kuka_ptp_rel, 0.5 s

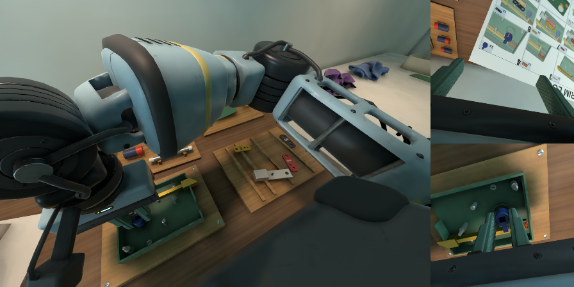R joints 134 4 -82 109 -80 95 -73, 362 55 52, -1 0 -100, 2 100 0, 20. L joints 170 60 -74 114 -67 114 -120, 397 300 317, 42 0 -91, 0 100 0, 110. Torso joints 259. Base. Head -27 48. Camera 228 -36 338, 60 -31 -74, -45 -89 0

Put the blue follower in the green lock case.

R: PTP_REL {A1 -1.03, A2 0.13, A3 -0.93, A4 0.31, A5 -0.92, A6 -0.60, A7 0.22}
R: GRIP(0.0)
